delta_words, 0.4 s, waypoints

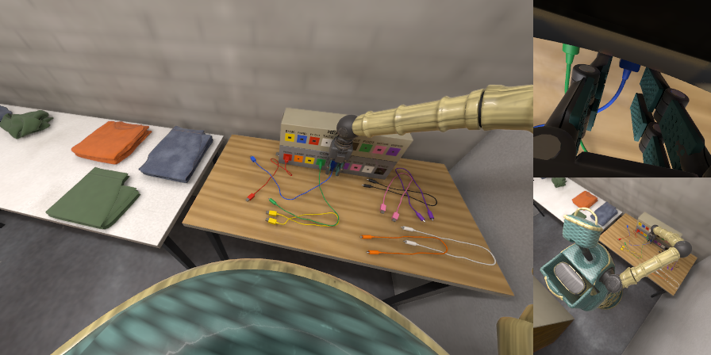R 300 633 599, 2 100 6, 97 -1 -22, 31. Base. Camera 701, 0 76 65, 100 0 0

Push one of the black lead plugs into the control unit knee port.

R right 30 up 43 near 36 ccw 16 tipright 2 open 17 B500500500
